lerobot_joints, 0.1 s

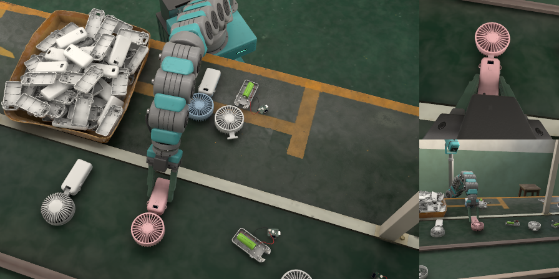R joints 5 15 15 4 -26 26 4, 682 -445 776, 41 -37 -83, -67 -74 0, 43. Torso joints 215. Camera 1127 -519 1922, -41 20 -89, 46 89 -1
{"j1.pos": 5.4, "j2.pos": 14.9, "j3.pos": 15.4, "j4.pos": 4.2, "j5.pos": -25.9, "j6.pos": 26.2, "j7.pos": 4.3, "grip.pos": 54, "t1.pos": 215.4}

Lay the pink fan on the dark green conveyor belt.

{"j1.pos": 5.3, "j2.pos": 14.6, "j3.pos": 15.6, "j4.pos": 4.7, "j5.pos": -26.5, "j6.pos": 25.7, "j7.pos": 4.8, "grip.pos": 44, "t1.pos": 215.4}
